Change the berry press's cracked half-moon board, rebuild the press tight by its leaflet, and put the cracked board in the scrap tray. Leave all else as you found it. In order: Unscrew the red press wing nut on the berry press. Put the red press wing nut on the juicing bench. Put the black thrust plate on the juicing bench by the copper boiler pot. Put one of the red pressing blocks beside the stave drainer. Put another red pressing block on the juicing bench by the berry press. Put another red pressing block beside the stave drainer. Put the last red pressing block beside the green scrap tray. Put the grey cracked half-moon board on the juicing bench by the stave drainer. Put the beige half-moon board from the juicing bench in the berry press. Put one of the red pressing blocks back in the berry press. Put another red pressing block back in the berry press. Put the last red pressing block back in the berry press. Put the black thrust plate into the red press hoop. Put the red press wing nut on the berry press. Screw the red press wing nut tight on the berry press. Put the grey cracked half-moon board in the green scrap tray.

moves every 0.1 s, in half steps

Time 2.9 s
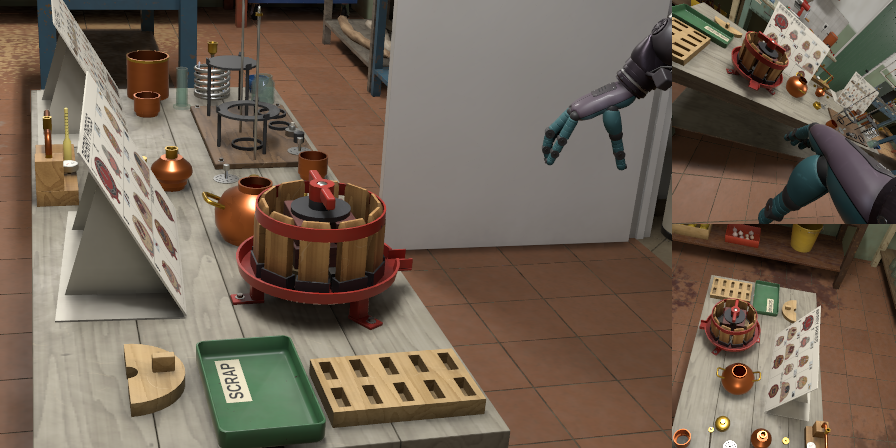C523 R616651686500600500401500511096t515488623i521606624m504606625r487607622l472604602e697530675

R500500498
R500504498
R500518498e500520502
R502538498e500538502
R502554498e500554502
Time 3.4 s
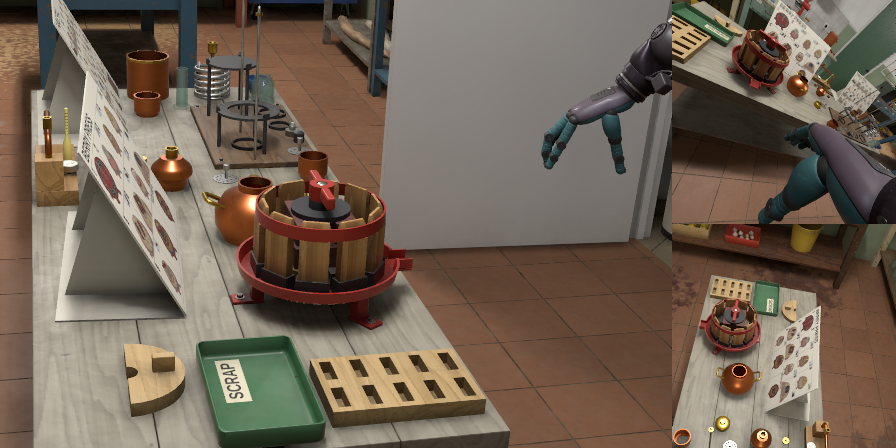C523 R616654686500600500401500511096t515488623i521606624m504606625r487607622l472604602e697532675

R502558498e500558502
R500552498e500554500
R500538498e500540494
hold
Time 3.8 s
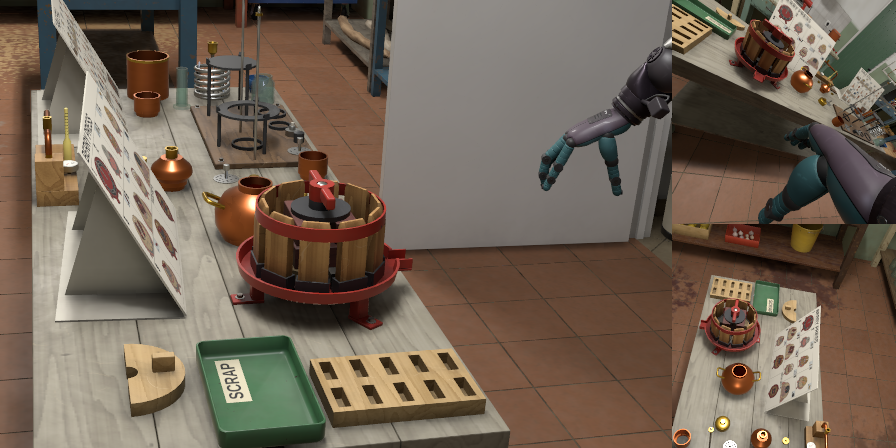C523 R616663686500600500401500511096t515488623i521606624m504606625r487607622l472604602e697542676

hold
hold
hold
hold
B503498502
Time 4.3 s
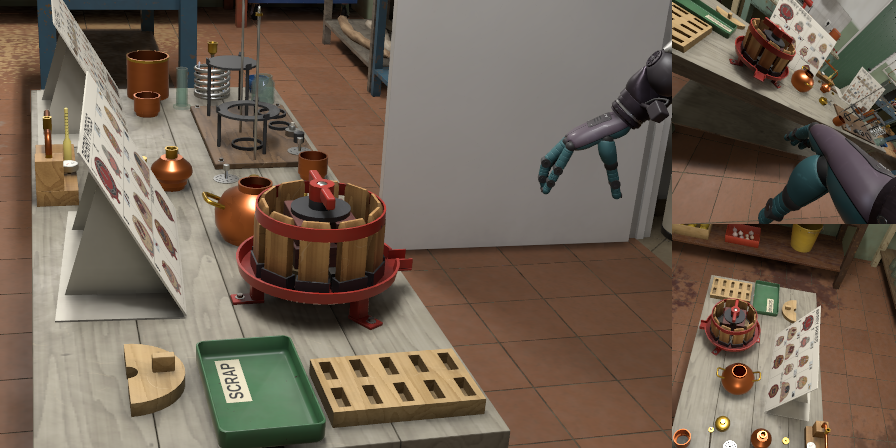C523 R616664686500600500401500511096t515488623i521606624m504606625r487607622l472604602e697542675

B508493505
B515486509
R498502502 B522479514
B529473518
